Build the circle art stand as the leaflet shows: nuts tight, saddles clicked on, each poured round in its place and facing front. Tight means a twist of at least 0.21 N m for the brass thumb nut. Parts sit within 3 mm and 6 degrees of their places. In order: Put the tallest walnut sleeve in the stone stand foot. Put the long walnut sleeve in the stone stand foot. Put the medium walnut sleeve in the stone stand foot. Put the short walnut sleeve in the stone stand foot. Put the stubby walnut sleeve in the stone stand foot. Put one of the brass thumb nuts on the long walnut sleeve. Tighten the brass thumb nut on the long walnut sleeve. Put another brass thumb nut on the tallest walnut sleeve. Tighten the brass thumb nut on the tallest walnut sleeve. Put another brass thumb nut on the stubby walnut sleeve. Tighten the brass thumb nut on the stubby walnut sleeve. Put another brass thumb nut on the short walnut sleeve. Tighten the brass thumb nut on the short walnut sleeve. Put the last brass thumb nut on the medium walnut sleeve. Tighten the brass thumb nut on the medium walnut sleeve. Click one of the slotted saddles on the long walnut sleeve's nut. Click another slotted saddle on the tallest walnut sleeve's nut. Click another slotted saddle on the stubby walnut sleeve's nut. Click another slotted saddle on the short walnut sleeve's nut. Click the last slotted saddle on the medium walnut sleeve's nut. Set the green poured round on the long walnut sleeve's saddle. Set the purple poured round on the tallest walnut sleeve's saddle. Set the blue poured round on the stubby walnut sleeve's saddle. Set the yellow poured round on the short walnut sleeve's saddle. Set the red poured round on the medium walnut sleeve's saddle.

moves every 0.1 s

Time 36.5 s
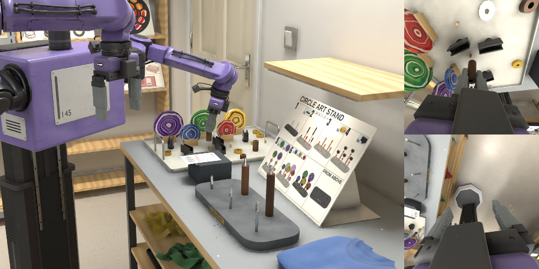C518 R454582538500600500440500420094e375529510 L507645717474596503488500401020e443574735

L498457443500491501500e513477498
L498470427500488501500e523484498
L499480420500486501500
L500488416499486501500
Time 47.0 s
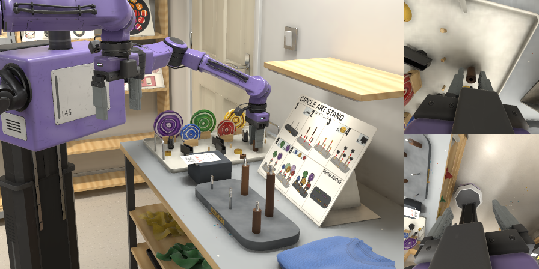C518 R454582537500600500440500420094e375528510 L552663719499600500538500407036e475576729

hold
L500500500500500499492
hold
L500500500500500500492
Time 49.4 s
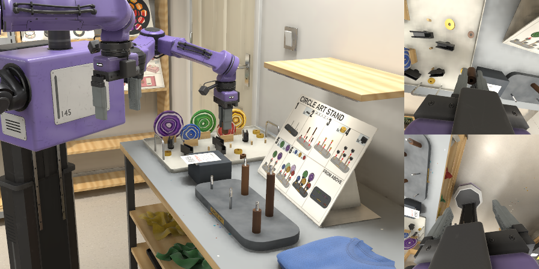C518 R454582537500600500440500420094e375528510 L520634679501600501538500407021e457568734

L479497416
L486497415
L491497414
L496497413499501500500
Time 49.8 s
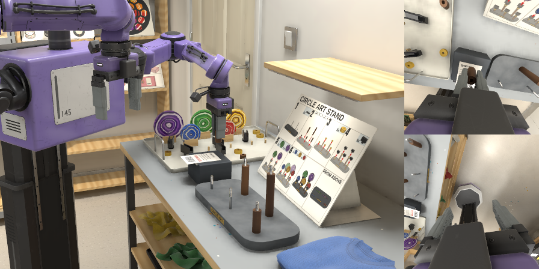C518 R454582538500600500440500420094e375528510 L514633652500600501538501407021e478571727

L500497413
L504497413
L507497413
L509496413e551523421
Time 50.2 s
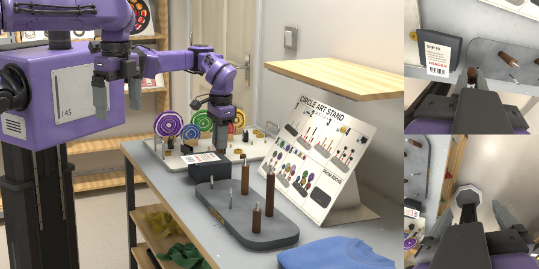C518 R454582537500600500440500420094e375528510 L515632623500600501537501407021e502580706

L511496414
L512497415
L512497419
L510497431e513505433
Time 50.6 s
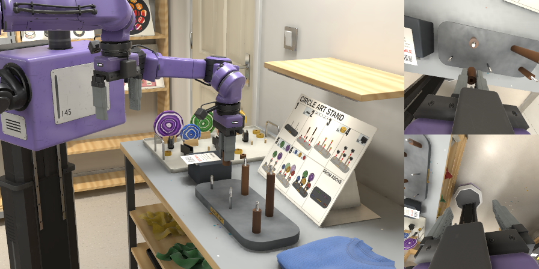C518 R454582537500600500440500420094e375528510 L519631595500600501537501407021e514584678

L507498447
L504499468
hold
hold
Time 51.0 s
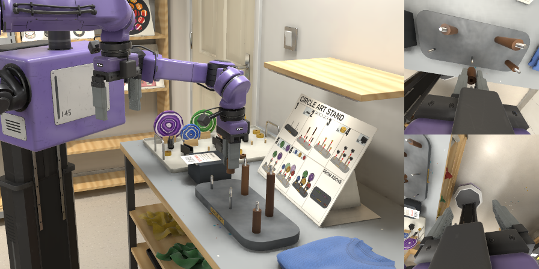C518 R454582537500600500440500420094e375528510 L520631582500600500537500407021e516585665

hold
hold
hold
L501512500
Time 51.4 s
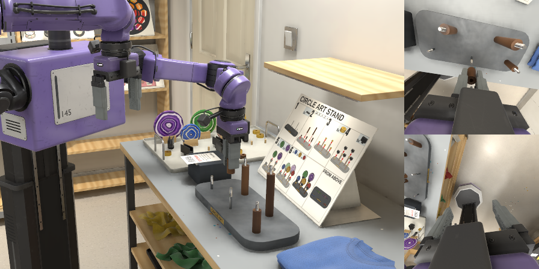C518 R454582537500600500440500420094e375528510 L521631581500600500537500407021e516585665

L501524500
L501531501
L500529501e498515500
L500522500e498513500
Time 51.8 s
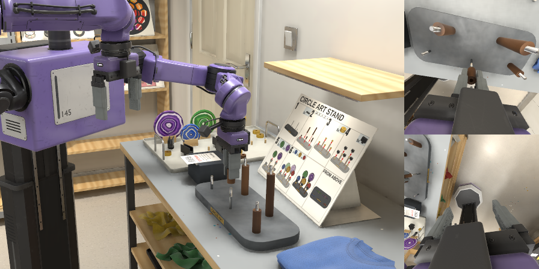C518 R454582537500600500440500420094e375529510 L521638581500600500537500407021e515588665

L499516500e498511500
L500509500
hold
hold
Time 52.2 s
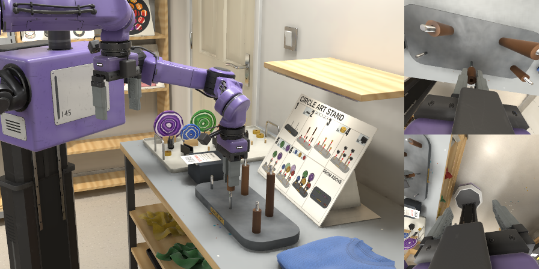C518 R454582537500600500440500420094e375529510 L521643581500600500537500407021e515591665

hold
hold
L500510500
L500521500
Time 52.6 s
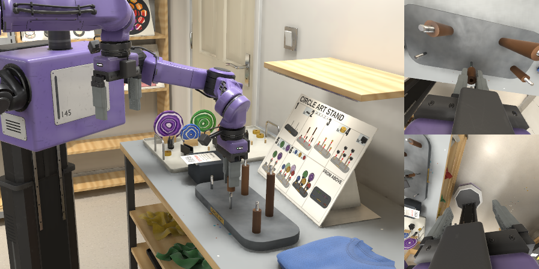C518 R454582537500600500440500420094e375529510 L521645581500600500537500407021e515591665

L500532500
L500535500e496517499
L500530500e496516499
L500523500e496514500
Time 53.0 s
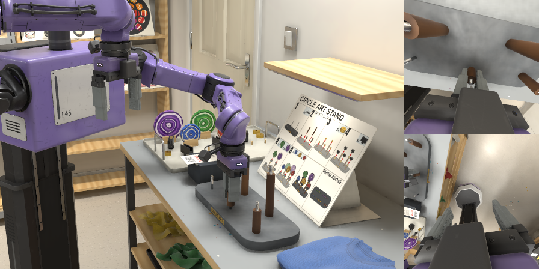C518 R454582537500600500440500420094e375529510 L521656581500600500537500407021e514596665

L500513500
hold
hold
hold
hold
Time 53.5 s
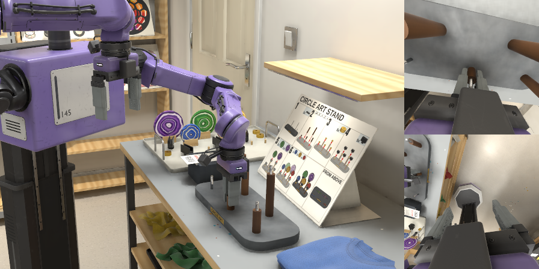C518 R454582537500600500440500420094e375529510 L521658581500600500537500407021e513598665

L500501500500500501515
hold
hold
hold
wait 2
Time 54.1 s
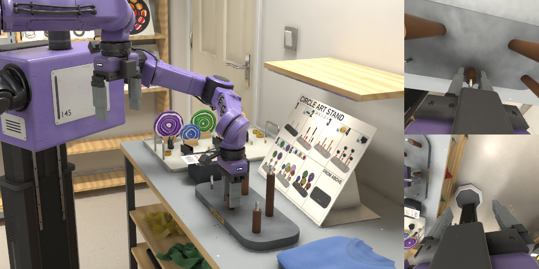C518 R454582537500600500440500420094e375529510 L521658581500600500537500407036e513598665

L500486500
L500470501
L499448505500502499500e506476505
L498437513500505500500e506472512
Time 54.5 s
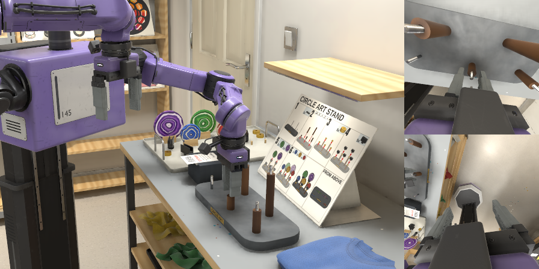C518 R454582537500600500440500420094e375529510 L521650582500600500536500407036e514594666

L495440533500512500500e502475532
L492453554501520500500e497477550
L489472571501527500500e488485567
L488488580501530500500e478490577
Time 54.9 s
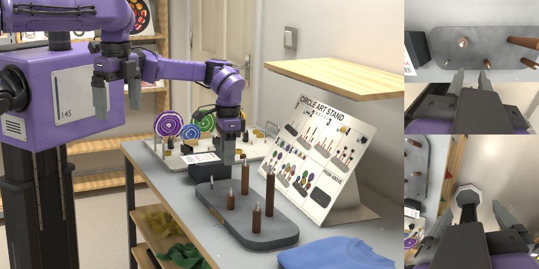C518 R454582537500600500440500420094e375529510 L518632599501600499514499401036e514586680

L488498583501531501500
L489504584501531501500
L492506584501532501500
L494506585501532500500
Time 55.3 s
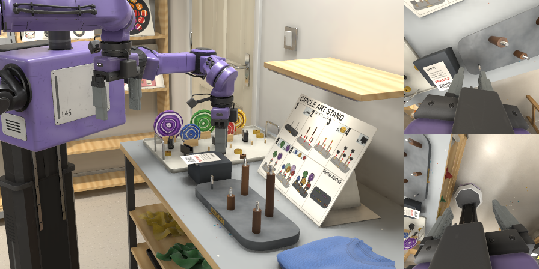C518 R454582537500600500440500420094e375529510 L515633627500600499478499402036e502581706

L498506585501533500500
L502506585501533500500
L508506584501533501500
L514506583501533501500
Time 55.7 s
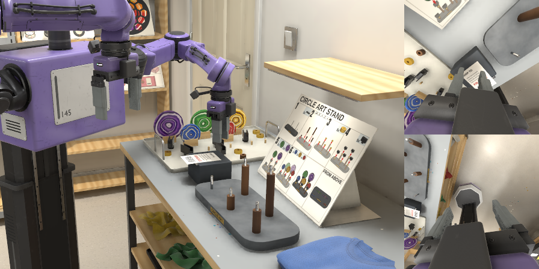C518 R454582538500600500440500420094e375529510 L517635655500600499444499417036e479570726

L522506580501532500500
L529507578501531500500
L537510574501530500500
L542517568501528500500
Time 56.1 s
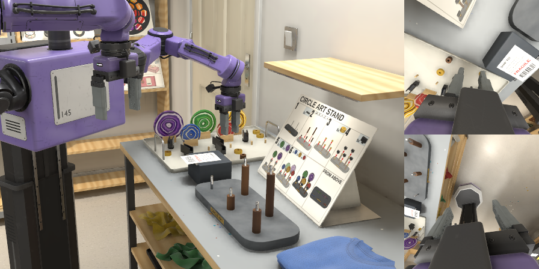C518 R454582537500600500440500420094e375529510 L526638680500600499418499442036e463567732

L540532557501524500500
L534546545501519499500
L522550529501512499500
L512544515501507499500
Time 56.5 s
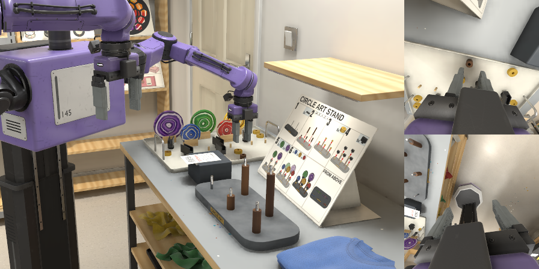C518 R454582538500600500440500420094e375529510 L537652694499600499408499460036e465571732

L505529506
hold
hold
hold
hold
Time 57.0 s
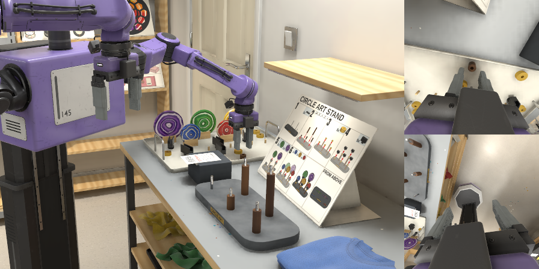C518 R454582537500600500440500420094e375529510 L537657695500600500408500462036e468572731

L500510499
L500520499
L500527499
L500526500
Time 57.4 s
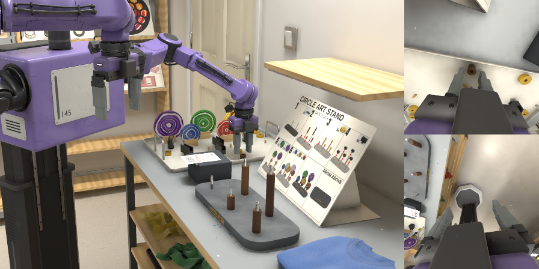C518 R454582537500600500440500420094e375529510 L537661695500600500408500462036e470573731

L500518500
hold
L499503500
L499500499500500500492
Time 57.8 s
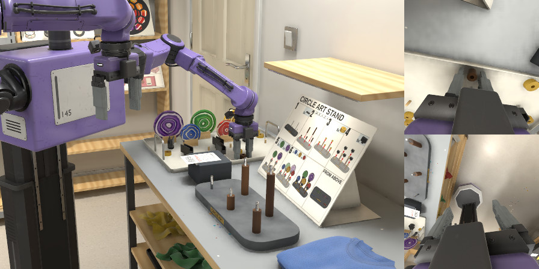C518 R454582537500600500440500420094e375529510 L538667695500600500408500462036e471574730

hold
L500500500500500500492
hold
L500500500500500500492
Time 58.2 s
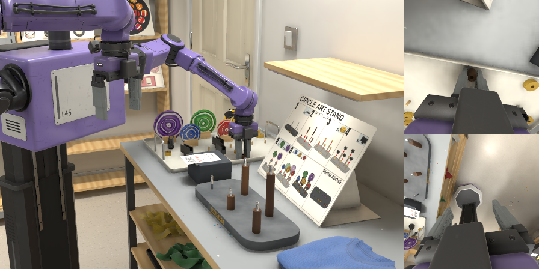C518 R454582537500600500440500420094e375529510 L537667695500600500408500462021e471574730

hold
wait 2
L500486500
L499471499
L496451495500497500500e482489506
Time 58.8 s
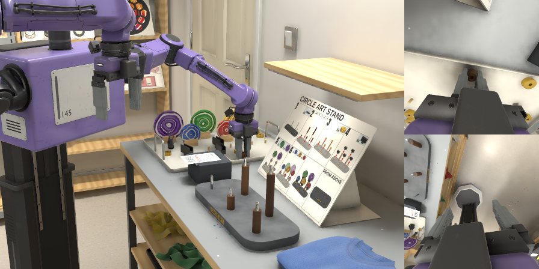C518 R454582537500600500440500420094e375529510 L538665695500600500408500462021e470573730

L490439489500494500500
L479439477500487500500
L468447464500481500500
L461466449500474501500
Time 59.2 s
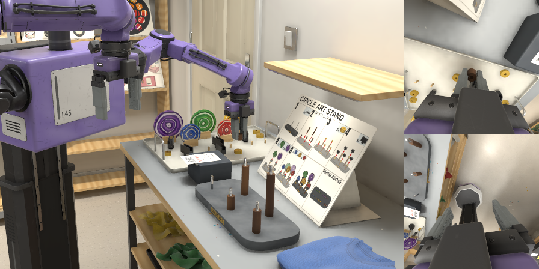C518 R454582537500600500440500420094e375529510 L532644688501600500413501451021e463569732

L459483439500469501500
L462495430500466501500
L467500425499465501500
L473501422499464501500
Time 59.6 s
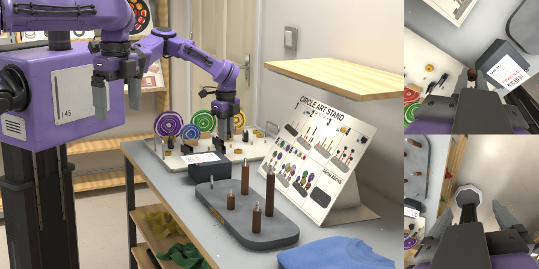C518 R454582537500600500440500420094e375529510 L519640667501600501436501423021e468567731

L477501421499464501500
L480500420499464500500
L481500420499465500500
L483500421499465500500
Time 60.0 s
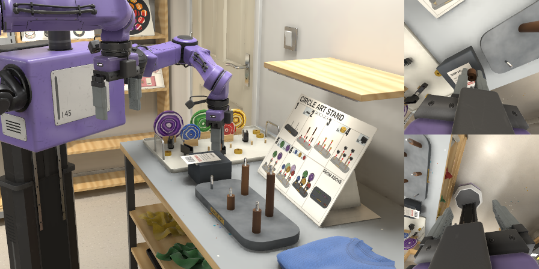C518 R454582537500600500440500420094e375529510 L512640641500600501472501404021e488575720

L485500425499467500500
L488499436499472500500
L491499451499479499500
L494500471499487499500
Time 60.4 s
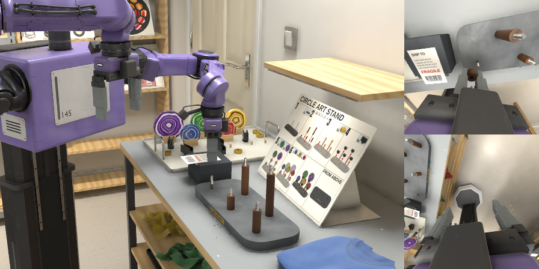C518 R454582537500600500440500420094e375529510 L508640619500600500506500400021e504584702

L497500487
hold
hold
L500500500
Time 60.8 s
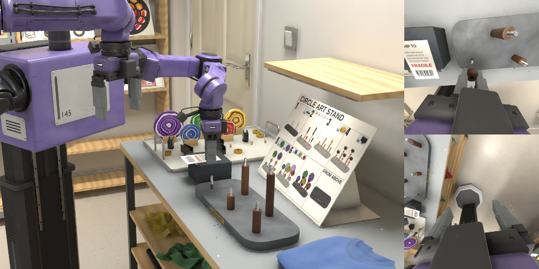C518 R454582538500600500440500420094e375529510 L507640615501600500511500401021e506585699

hold
L500507500
L501518500e499508499
L501527500e499511498
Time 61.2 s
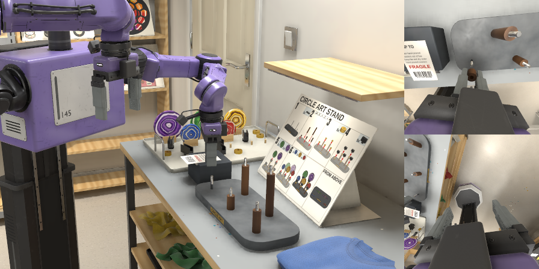C518 R454582537500600500440500420094e375529510 L508643615500600500511500401021e506585699

L501529500e498513499
L501524500500500500500e499509499
L500518501
L500511501
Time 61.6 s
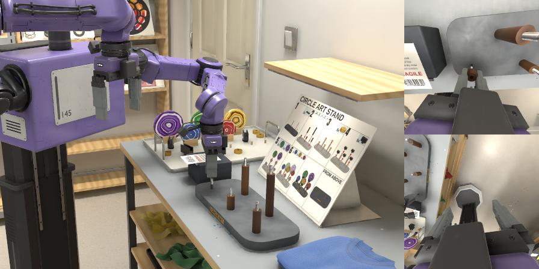C518 R454582537500600500440500420094e375529510 L508651615500600500511500401021e506589699

L500506500
L500502500
hold
hold
L500512500
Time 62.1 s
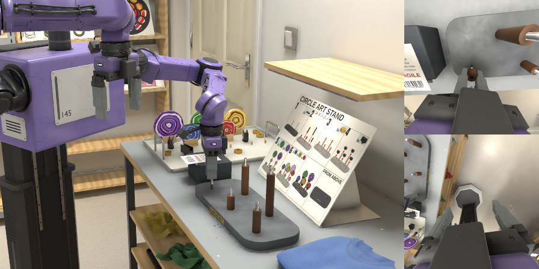C518 R454582537500600500440500420094e375529510 L508652615500600500511500401021e506589699

L500523500
L500529500
L500524500
L500515500
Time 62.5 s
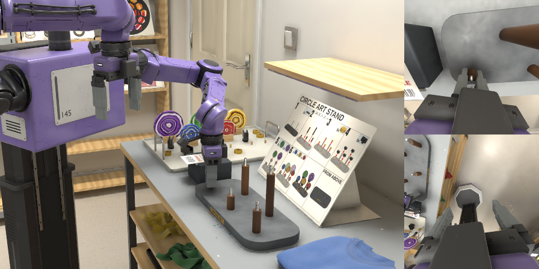C518 R454582537500600500440500420094e375529510 L508660615500600500511500401021e506591698

hold
hold
hold
hold
L500501500500500500515
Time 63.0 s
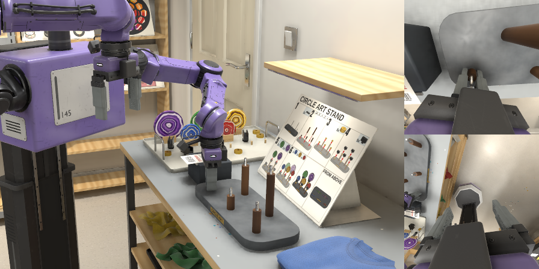C518 R454582537500600500440500420094e375529510 L508661615500600500511500401021e506592698

hold
hold
hold
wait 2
L500485500
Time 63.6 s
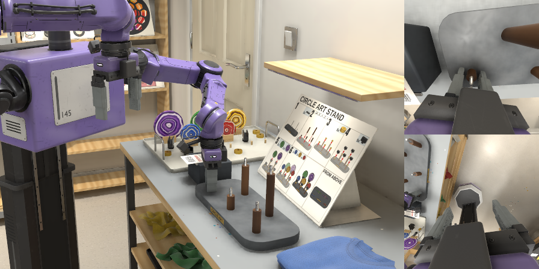C518 R454582537500600500440500420094e375529510 L508661615500600500511500401036e506592698

L500470501
L502448505500499500500e498483509
L503438514500499501503e494477515
L509444534500497501500e481472533
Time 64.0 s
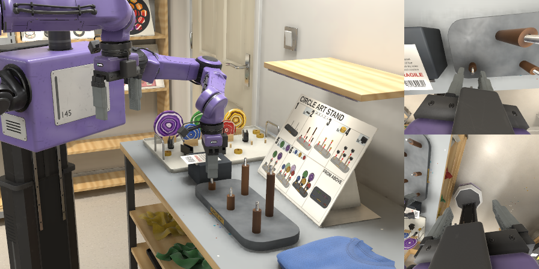C518 R454582537500600500440500420094e375529510 L508651616501600500512500401036e505587701

L515461555500496501500e466468549
L519483572501494500500
L521498580501494500503
L521508582501493500500
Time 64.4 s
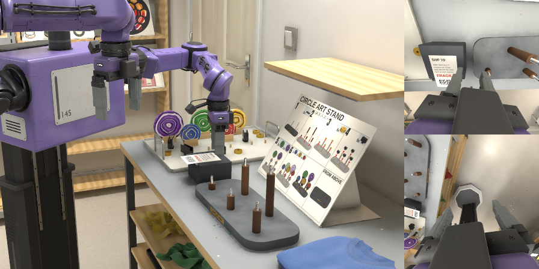C518 R454582538500600500440500420094e375529510 L514639637500600500517500401042e491576718

L522511581500493500500e439469539
L522511581500493500500e444473528
L522511581501494500500
L523511582501494500500
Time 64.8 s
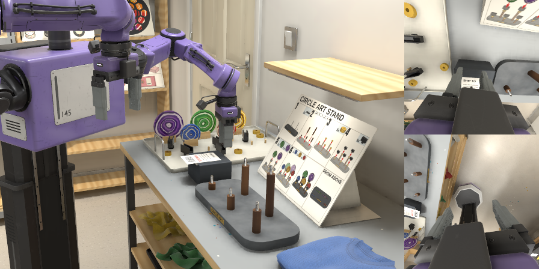C518 R454582537500600500440500420094e375529510 L521642664500600499525499403042e472567729

L522512581501494500503
L522512581500493500500
L522513580500493500500
L521518578500494500500
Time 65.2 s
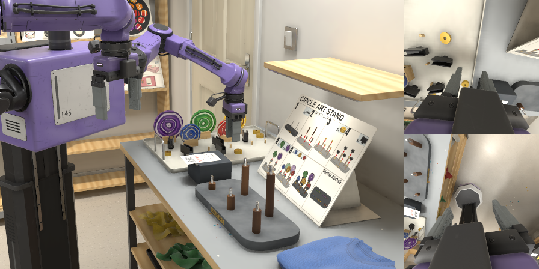C518 R454582537500600500440500420094e375529510 L529646691500600499532499405045e461564732

L519524572501494500500
L514529554
L509530535
L505522516
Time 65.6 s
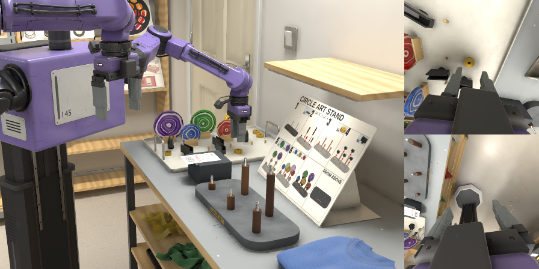C518 R454582538500600500440500420094e375529510 L534655711499600499537500407045e461566733

L502512505
hold
hold
hold
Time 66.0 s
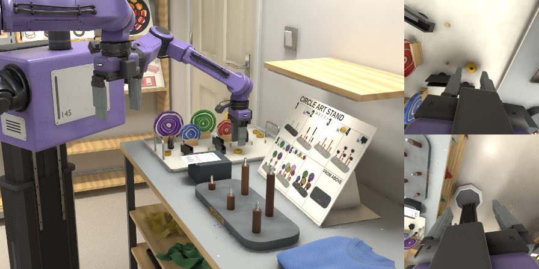C518 R454582537500600500440500420094e375529510 L535658712500600500537500407045e462567733

L500500500
L500505500500499500500
L500514500
L500522500
